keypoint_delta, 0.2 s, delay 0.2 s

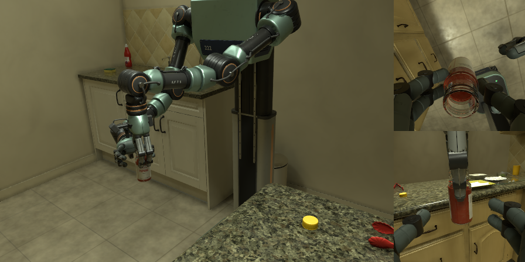R -212 449 969, 41 0 -91, -91 0 -41, 74, tips 0 -47 145, 12 45 147, -12 45 147. L -185 427 905, -1 100 0, -42 0 91, 34, tips 0 29 145, 12 -22 147, -12 -22 147. Camera 548, -2 35 93, 100 5 0

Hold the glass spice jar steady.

R500500500504500502495500499t500500500i500501500m500501500 L501500498507500488494500514t500485496i500511497m500512497
